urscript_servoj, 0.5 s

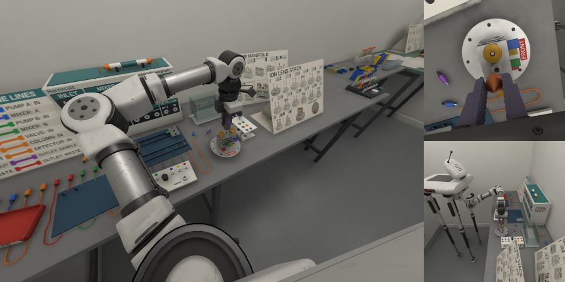R joints -32 110 79 105 68 95 5, 663 -194 142, 0 -1 -100, -99 -15 0, 21. Torso joints 612. Base. Camera 248 -21 505, 67 -18 -71, -26 -96 0
servoj([-0.5516, 1.9170, 1.3788, 1.8260, 1.1851, 1.6514, 0.0960])
rq_move(207)
set_torso([0.612])
set_base([0.000, 0.000, 0.0000])

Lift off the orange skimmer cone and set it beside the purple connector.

servoj([-0.6364, 1.8745, 1.4057, 1.6827, 1.2447, 1.6871, 0.3289])
rq_move(254)
